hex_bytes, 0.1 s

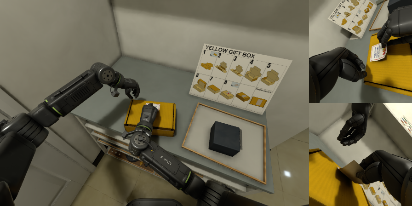R -19 535 388, 24 70 68, 8 -71 70, 0, tips 12 36 102, 19 42 105, 5 43 104, -8 36 47, -18 35 43. L -101 506 447, 0 100 0, -85 0 -53, 7, tips 13 -30 104, 18 -49 105, 3 -49 105, -11 -50 102, -23 -51 92. Base. Camera 1420, 0 78 63, 100 0 0

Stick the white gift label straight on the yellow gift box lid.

8087FA7FB800800800FFF800800800800800800800800800800800800800800800800800800800800800E9E800800800800800800800800800800800800800800800800800800
